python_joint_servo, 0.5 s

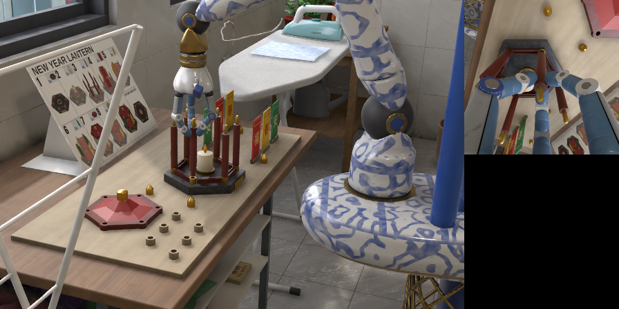R joints -18 17 -19 103 6 62 8, 487 17 166, 0 0 -100, 98 -20 0, 11, tips 0 -15 146, 11 7 146, -11 7 146. Torso joints 466. Base. Camera 187 1442 671, 14 -92 -36, -99 -16 3
arm.servo_j([-0.321, 0.290, -0.339, 1.793, 0.109, 1.081, 0.147])
arm.gripper.move(0.011)
arm.move_thumb(0.000, -0.015, 0.146)
arm.move_index(0.011, 0.007, 0.146)
arm.move_middle(-0.011, 0.007, 0.146)
torso.move(0.466)
base.move(0.000, 0.000, 0.000)

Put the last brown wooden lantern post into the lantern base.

arm.servo_j([-0.318, 0.300, -0.335, 1.806, 0.114, 1.057, 0.144])
arm.gripper.move(0.000)
arm.move_thumb(0.000, -0.007, 0.142)
arm.move_index(0.002, 0.000, 0.141)
arm.move_middle(-0.003, 0.000, 0.141)
